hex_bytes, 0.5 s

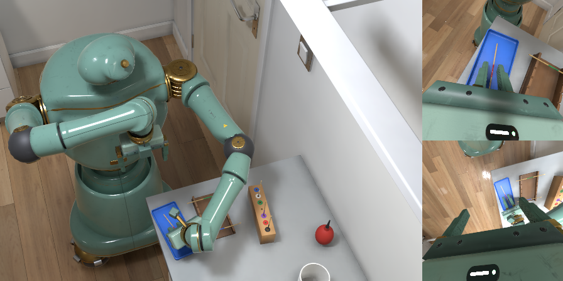R -153 1362 950, 0 100 0, 94 0 33, 110. L -68 1623 883, -39 74 54, 81 0 58, 20. Camera 1649, 2 80 60, 100 -3 0

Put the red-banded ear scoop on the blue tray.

8008008008008008000009E380355E800800800D08
